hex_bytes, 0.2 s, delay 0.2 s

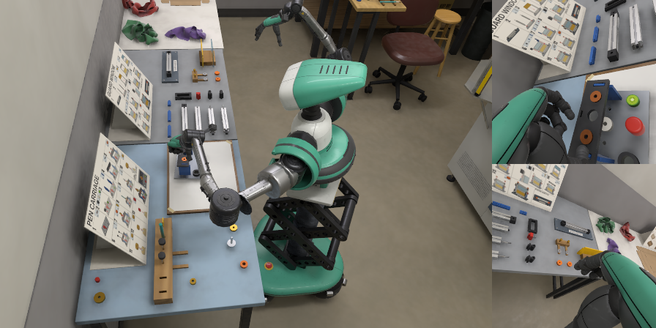R 167 957 1682, 0 100 -1, -92 0 38, 96, tips 15 -12 123, 21 106 124, 4 106 125, -13 107 122, -28 104 102. L -184 1179 1128, -1 100 1, 66 1 -75, 26, tips 18 -20 114, 17 -77 118, 6 -43 85, -10 -40 66, -21 -39 60. Base. Camera 1286, 5 73 68, 100 -6 0

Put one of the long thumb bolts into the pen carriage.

8008008008008008000008008008008008008008008008008008008008008008008008008008008008000007EB7F68048087E37F68007BE7F9800800800800800800800800800
